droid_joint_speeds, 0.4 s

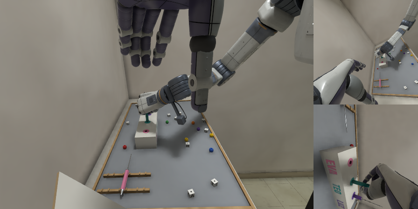R joints 26 31 -51 103 -19 -86 17, 561 -260 114, 18 -75 -63, 97 25 -2, 1, tips 17 36 124, 16 58 125, 6 44 66, -10 42 59, -21 41 53. L joints 42 49 -24 120 88 -75 -15, 479 151 363, 11 -23 -97, -40 88 -26, 96, tips 15 12 123, 21 -106 124, 4 -106 125, -13 -107 122, -28 -104 102. Torso joints 851. Base. Camera 493 349 408, 3 -92 -39, -100 -1 -7

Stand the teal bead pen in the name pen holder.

[-0.01, -0.01, -0.01, -0.03, -0.02, 0.03, 0.02, 1.00, 0.000, 0.000, 0.000, 0.000, 0.000, 0.000, 0.000, 0.000, 0.000, 0.000, 0.000, 0.000, 0.000, 0.000, 0.000, 0.00, 0.00, 0.00, 0.00, 0.00, 0.00, 0.00, 0.00, 0.000, 0.000, 0.000, 0.000, 0.000, 0.000, 0.000, 0.000, 0.000, 0.000, 0.000, 0.000, 0.000, 0.000, 0.000, 0.000, 0.000, 0.000, 0.000]
